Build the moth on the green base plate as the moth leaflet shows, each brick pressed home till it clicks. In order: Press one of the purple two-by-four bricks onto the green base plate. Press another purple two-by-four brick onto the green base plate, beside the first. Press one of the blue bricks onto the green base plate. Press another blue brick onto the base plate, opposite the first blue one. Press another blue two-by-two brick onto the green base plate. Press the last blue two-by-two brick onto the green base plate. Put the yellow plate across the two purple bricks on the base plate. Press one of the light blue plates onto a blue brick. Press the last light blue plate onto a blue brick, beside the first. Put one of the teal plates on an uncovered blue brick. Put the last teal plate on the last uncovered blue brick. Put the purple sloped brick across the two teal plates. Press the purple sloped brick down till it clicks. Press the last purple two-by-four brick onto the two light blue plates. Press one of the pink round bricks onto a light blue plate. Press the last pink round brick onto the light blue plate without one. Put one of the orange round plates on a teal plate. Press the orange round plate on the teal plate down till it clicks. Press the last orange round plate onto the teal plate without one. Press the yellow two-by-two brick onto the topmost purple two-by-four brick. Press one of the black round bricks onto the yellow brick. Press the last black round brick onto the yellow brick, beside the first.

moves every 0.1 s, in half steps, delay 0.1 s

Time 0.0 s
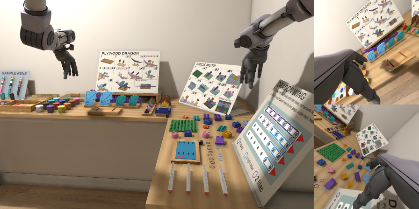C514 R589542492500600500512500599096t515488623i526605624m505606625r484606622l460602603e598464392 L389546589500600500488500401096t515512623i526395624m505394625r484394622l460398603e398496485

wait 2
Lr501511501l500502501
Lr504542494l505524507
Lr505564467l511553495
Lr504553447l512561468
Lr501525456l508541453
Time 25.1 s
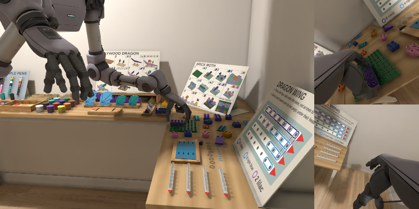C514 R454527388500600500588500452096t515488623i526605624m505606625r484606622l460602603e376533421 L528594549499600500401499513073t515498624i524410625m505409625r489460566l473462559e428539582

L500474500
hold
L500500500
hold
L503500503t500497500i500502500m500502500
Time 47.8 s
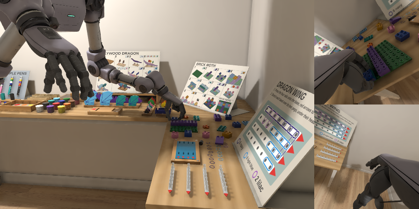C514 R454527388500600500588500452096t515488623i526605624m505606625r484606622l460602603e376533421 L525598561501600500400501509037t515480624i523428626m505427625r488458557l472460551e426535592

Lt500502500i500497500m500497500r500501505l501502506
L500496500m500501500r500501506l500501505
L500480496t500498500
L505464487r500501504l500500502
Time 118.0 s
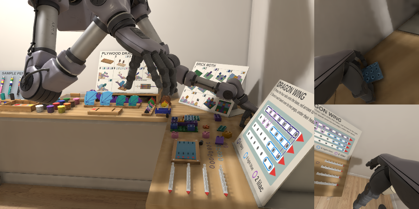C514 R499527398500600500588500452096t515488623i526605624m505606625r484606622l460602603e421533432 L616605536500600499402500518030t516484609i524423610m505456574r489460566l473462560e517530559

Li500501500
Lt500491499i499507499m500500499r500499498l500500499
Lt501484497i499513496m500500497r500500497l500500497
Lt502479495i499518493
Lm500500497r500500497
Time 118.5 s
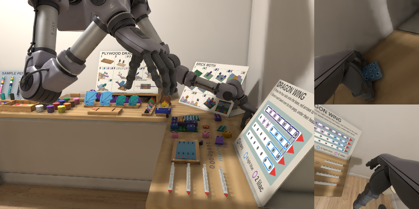C514 R499527398500600500588500452096t515488623i526605624m505606625r484606622l460602603e421533432 L616605536500600499402501518026t515481608i523425609m505456573r489460565l473462559e517530559

Lm500500497r500500497l500500498
L496506502m500500497l500500498
L495490502m500500497r500500497l500500498
L495470502m500500497l500500498
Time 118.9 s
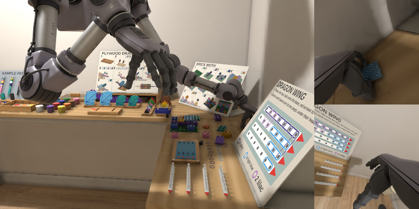C514 R499527398500600500588500452096t515488623i526605624m505606625r484606622l460602603e421533432 L616605536500600499402500518025t515481608i523425609m505456569r489460561l473462555e517531559

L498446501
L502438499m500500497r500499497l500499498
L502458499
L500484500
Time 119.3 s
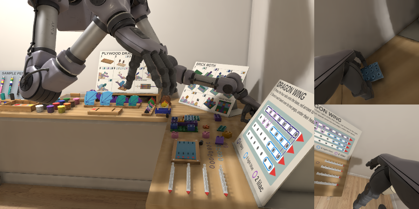C514 R499527398500600500588500452096t515488623i526605624m505606625r484606622l460602603e421533432 L615595536500600500402500518025t514480609i523425609m505456565r488459558l473462553e514533562

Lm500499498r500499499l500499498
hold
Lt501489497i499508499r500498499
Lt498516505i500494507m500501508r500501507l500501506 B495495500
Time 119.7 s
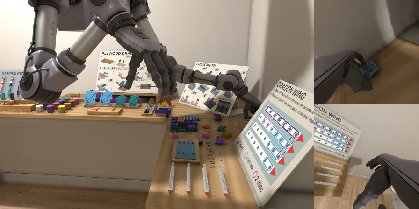C514 R499527398500600500588500452096t515488623i526605624m505606625r484606622l460602603e421533432 L615594536500600500402500518000t517463604i522442603m505455563r488458556l472460551e514532562

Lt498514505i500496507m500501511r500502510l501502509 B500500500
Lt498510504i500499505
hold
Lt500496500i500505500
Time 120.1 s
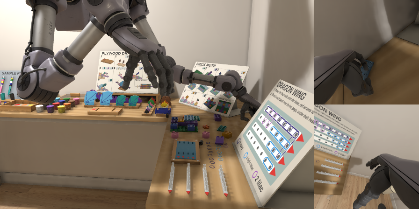C514 R499527398500600500588499452096t515488623i526605624m505606625r484606622l460602603e421533432 L616594537500600500402500518011t515473609i522439610m505456573r489460566l473463560e514532562

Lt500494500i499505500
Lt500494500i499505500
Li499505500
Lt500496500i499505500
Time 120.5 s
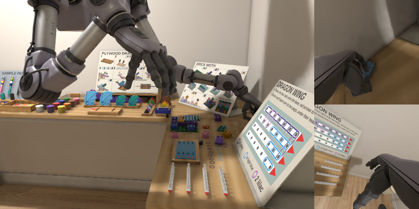C514 R499527398500600500588500452096t515488623i526605624m505606625r484606622l460602603e421533432 L615594536500600500402500518001t515467609i522445610m505456574r489460566l473463560e514532562

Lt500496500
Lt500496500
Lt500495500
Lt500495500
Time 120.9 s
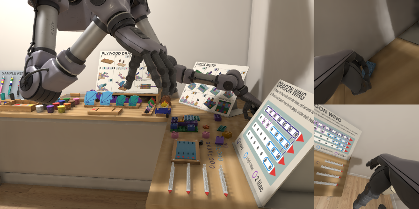C514 R499527398500600500588500452096t515488623i526605624m505606625r484606622l460602603e421533432 L615594536500600500402500518000t515463609i521450610m505456574r489460566l473463560e514532562

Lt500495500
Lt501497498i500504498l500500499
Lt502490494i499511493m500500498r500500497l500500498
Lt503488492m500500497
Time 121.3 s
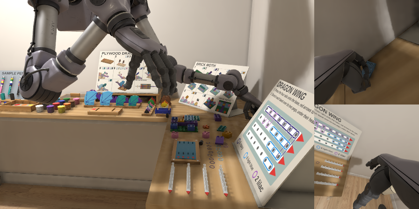C514 R499527398500600500588500452096t515488623i526605624m505606625r484606622l460602603e421533432 L615594536500600500402500518000t515460609i521449610m505456574r489460566l473463560e514532562

Lt513483495i500498502m500501505r500500499l500500498
Lt530473494i504458514m500488535r501502517l500501507
Lt540462486i507425504m500443554r499476550l499492531
Lt533456475i508419485m500398528r494424550l491454546
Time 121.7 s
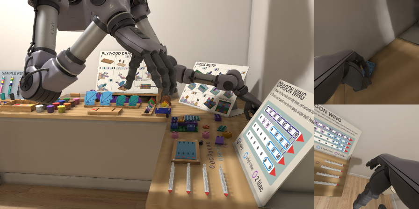C514 R499527398500600500588500452096t515488623i526605624m505606625r484606622l460602603e421533432 L615594536500600500402500518000t535444607i523429621m505455593r489462573l473464562e514532562

Lt513460470i506444474m500401495r491400520l483419523
Lt502474478i503475481
Lt495486490i502486487
Lt496498501i500497497m500492494r499495496
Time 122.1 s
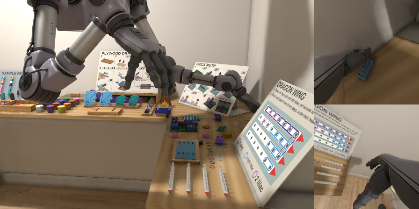C514 R498528398500600500588500452096t515488623i526605624m505606625r484606622l460602603e420533432 L612596537499600500402499518020t560402578i529367607m505367620r481370610l459393598e513533563

Lt494508510i499506505m500541508r503527512l502509506
Lt488515515i498514511m500586484r507577501l510549512
Lt480520515i498517511m500589450r508593461l516578486
Lt482516511i499510505m500554439r505566440l513568461
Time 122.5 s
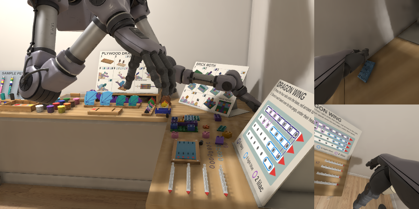C514 R499527398500600500588500452096t515488623i526605624m505606625r484606622l460602603e421533432 L615594536501600499402501518000t550408588i528378616m505430620r486419620l463413604e514533562

Lt488509504i499510505r501523452l506533453
Lt494505501r500501483l501506475
Lm500499495r500499494
L497498499l500499496
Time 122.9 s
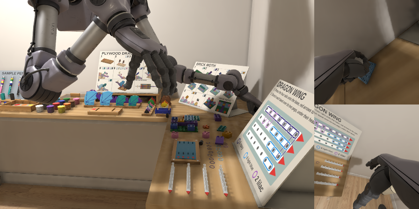C514 R499527398500600500588500452096t515488623i526605624m505606625r484606622l460602603e421533432 L615594536500600500402500518000t534421594i527389621m505460566r489464563l473464558e514532562

L492486497500498500500r500499496
L487478495500492500500
L489482494500480500500l500500499
L492492497500470500500
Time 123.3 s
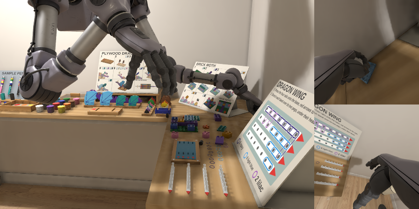C514 R499527398500600500588500452096t515488623i526605624m505606625r484606622l460602603e421533432 L613591536500600500401500514000t533422594i526390622m505459564r489462559l473463555e511534562

L494496496501464502500
L494496496501462502500
L494498496501460502500
L495502498501460502500
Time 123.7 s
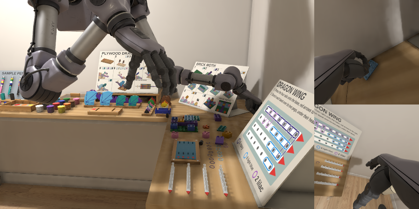C514 R499527398500600500588500452096t515488623i526605624m505606625r484606622l460602603e421533432 L612590535499600499401499488000t533422594i526390622m505459564r489462559l473464555e511533557

L497504497502460499500
L497504497502462499500
L497506497501464502500
L498508501501468502500
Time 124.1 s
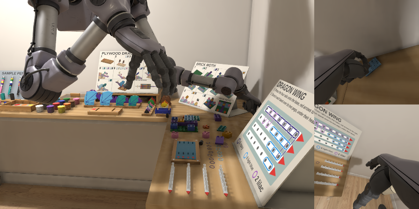C514 R499527398500600500588500452096t515488623i526605624m505606625r484606622l460602603e421533432 L611591535499600500408499461000t533422594i526390622m505459564r489462559l473464555e512532551

L500514500500478500500
L498520501500486500500
L498514501
L500504500
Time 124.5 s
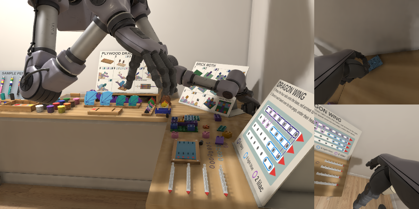C514 R499527398500600500588500452096t515488623i526605624m505606625r484606622l460602603e421533432 L611594535499600499415499448000t533422594i526390622m505459564r489462559l473464555e514530549

hold
hold
L500516500502500499500
L500532500
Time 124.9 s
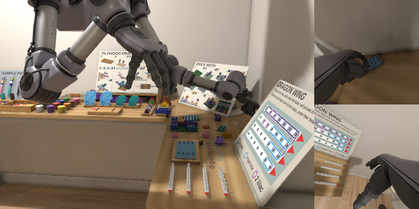C514 R499527398500600500588500452096t515488623i526605624m505606625r484606622l460602603e421533432 L611595535499600500415499448000t533422594i526390622m505459564r489462559l473464555e515530549

L500532500502500499500
L500524500
L502514499
L500510500i500500499
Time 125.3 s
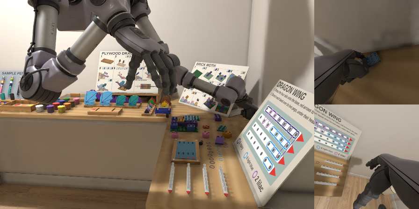C514 R499527398500600500588500452096t515488623i526605624m505606625r484606622l460602603e421533432 L611600535500600501415500448000t533422594i527389621m505459564r489462559l473464555e516529548

L494510505
L486508508i500501500
L479506516
L473506523i500502501
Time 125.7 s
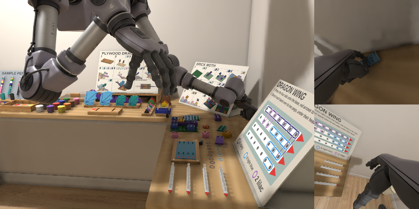C514 R499527398500600500588500452096t515488623i526605624m505606625r484606622l460602603e421533432 L610600536501600501415501448000t533422594i527387620m505459564r489462559l473464555e514530549

L467506528i500503502
L465506529i500504502
L465504529i499505502
L468504526i499506502
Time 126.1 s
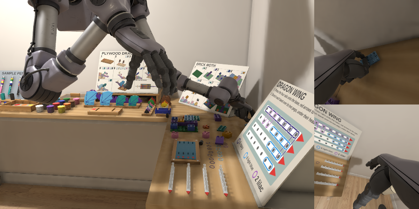C514 R499527398500600500588500452096t515488623i526605624m505606625r484606622l460602603e420533432 L604600541501600501415501448000t533422594i527386620m505459564r489462559l473464555e507535555

L473506519i499506502
L482506513i499507503
L491500504499500503500
L496494502i499507503
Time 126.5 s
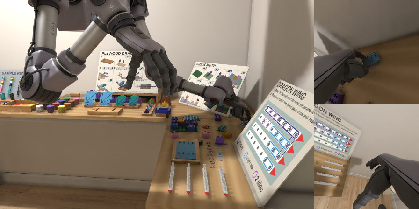C514 R499527398500600500588500452096t515488623i526605624m505606625r484606622l460602603e420533432 L601600544501600501415501448000t533422594i527389621m505459564r489462559l473464555e503537557

L497482499i499506502
L499472498
L502470499i500498499
L500476500i500496498
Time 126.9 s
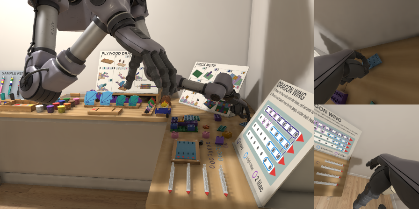C514 R499527398500600500588500452096t515488623i526605624m505606625r484606622l460602603e421533432 L600595544500600500415500448000t533422594i526395623m505459564r489462559l473464555e502537558

L500486500i500495498
hold
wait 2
Lt499507508i500501501m500500501
Lt497526523i500502502m500500503r500500501
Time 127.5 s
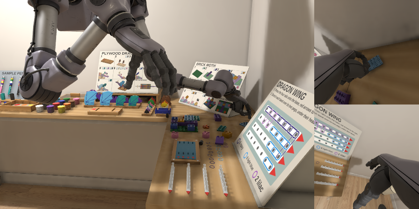C514 R499527398500600500588500452096t515488623i526605624m505606625r484606622l460602603e421533432 L600594544500600500415500448000t533422594i526390621m505459564r489462559l473464555e502537558

Lt491563532i499506504m500499507r500499504l500500502
Lt486571524m500499507r500499505l500499503
Lt485564508i499504502m500499506r500499505l500499504
Lt490537497m500498505r500498504l500499503
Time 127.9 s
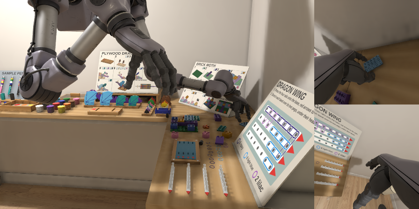C514 R499527398500600500588500452096t515488623i526605624m505606625r484606622l460602603e421533432 L600594544500600500415500448043t523484628i526395625m505459571r489462563l473463557e502537558

Lt495519495m500498503
Ll500500501
L500498500t499499500i500501500
L503496501t499493501i499505501
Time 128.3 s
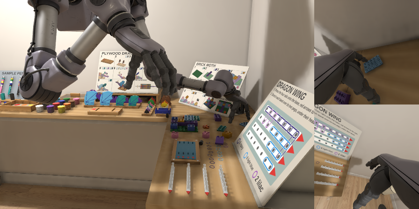C514 R499527398500600500588500452096t515488623i526605624m505606625r484606622l460602603e421533432 L600594544500600500415500448070t516511623i526396625m505457574r489460566l473463559e502537558

L508492503t499489502i499508501
L515492504t500488500i500508499
L520492506t500489495i499505498
L526494508500498500500t500490492
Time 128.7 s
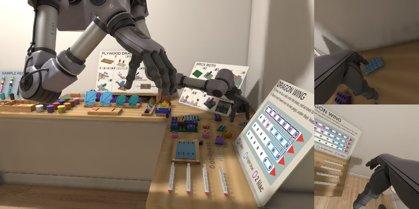C514 R499527398500600500588500452096t515488623i526605624m505606625r484606622l460602603e421533432 L602592544500600500415500448052t515499625i525408627m505457574r489460566l473463559e505536558

L528494509500496500500i500503497
L531494510500494500500t500496493i500506494
L533496509498494501500t500497495i499506493
L533500509499494503500i500505493
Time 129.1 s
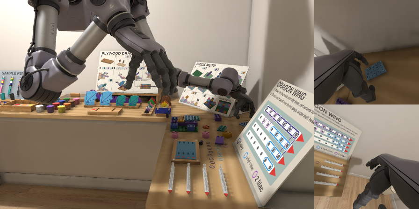C514 R499527398500600500588500452096t515488623i526605624m505606625r484606622l460602603e421533432 L608591546499600500416500445039t515490616i524414622m505457574r489460566l473463559e511533558

L528504509501494502500t500499500i500503497
L518512505t500495499i499505500m500500499r500500499
L508518503500498500500t500500499i500501498m500499500r500500501
L503516501t500498500i500502500m500500499r500501500
